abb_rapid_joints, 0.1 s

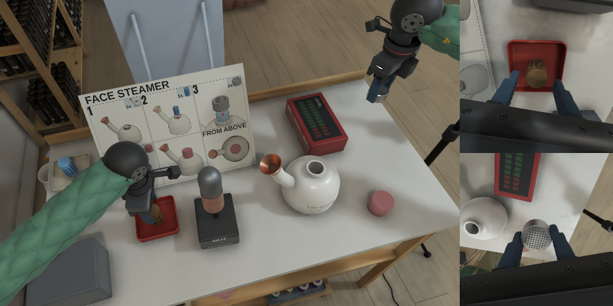R joints 111 36 -86 95 -72 104 -156, 767 -118 255, 0 0 -100, 62 -78 0, 44. L joints 124 81 -112 125 101 -96 135, 570 454 78, 0 0 -100, -100 -2 0, 56. Torso joints 460. Base. Camera 204 240 824, 58 1 -82, -3 -100 -3
T_ROB_R: MoveAbsJ [110.6,35.8,-85.9,94.9,-71.9,104.2,-156.5], vmax, fine, tool0;
T_ROB_R: g_MoveTo 43.7;
T_ROB_L: MoveAbsJ [124.2,80.5,-111.9,125.1,100.9,-96.3,135.1], vmax, fine, tool0;
T_ROB_L: g_MoveTo 56.4;
Set_torso [459.9];
Set_base [0.0,0.0,0.0];

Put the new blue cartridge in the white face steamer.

T_ROB_R: MoveAbsJ [110.7,35.8,-85.8,94.8,-71.8,104.3,-156.5], vmax, fine, tool0;
T_ROB_R: g_MoveTo 33.8;
T_ROB_L: MoveAbsJ [127.4,80.1,-111.6,122.8,103.1,-99.1,133.6], vmax, fine, tool0;
Set_torso [458.5];
Set_base [0.0,-0.1,0.0];
